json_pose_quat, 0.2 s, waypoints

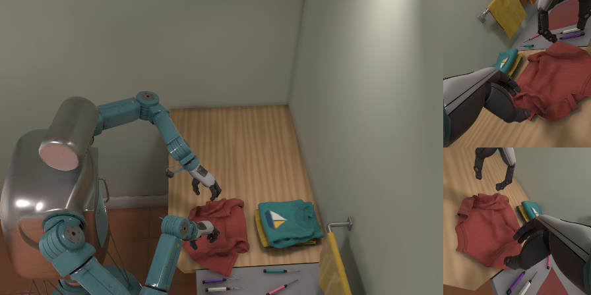R 487 -118 875, 0 0 -100, 89 45 0, 45, tips 15 17 125, 21 77 126, 4 77 126. L 520 89 879, 0 0 -100, -87 49 0, 44, tips 15 -17 124, 21 -77 125, 4 -77 125. Base. Camera 409 -994 2220, 11 70 -71, 99 -14 2
{"right": {"position": [0.487, -0.118, 0.875], "rotation": [0.001, 0.523, 0.853, 0.001], "gripper": 0.045, "thumb": [0.015, 0.017, 0.125], "index": [0.021, 0.077, 0.126], "middle": [0.004, 0.077, 0.126]}, "left": {"position": [0.520, 0.089, 0.879], "rotation": [0.001, -0.505, 0.863, -0.002], "gripper": 0.044, "thumb": [0.015, -0.017, 0.124], "index": [0.021, -0.077, 0.125], "middle": [0.004, -0.077, 0.125]}, "base": [0.000, 0.000, 0.000]}

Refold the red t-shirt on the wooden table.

{"right": {"position": [0.452, -0.114, 0.833], "rotation": [0.001, 0.507, 0.862, -0.001], "index": [0.021, 0.075, 0.126]}, "left": {"position": [0.491, 0.085, 0.847], "rotation": [0.002, -0.481, 0.877, -0.002], "gripper": 0.042, "thumb": [0.015, -0.018, 0.124], "index": [0.021, -0.076, 0.125], "middle": [0.004, -0.076, 0.125]}, "base": [0.001, 0.000, 0.000]}
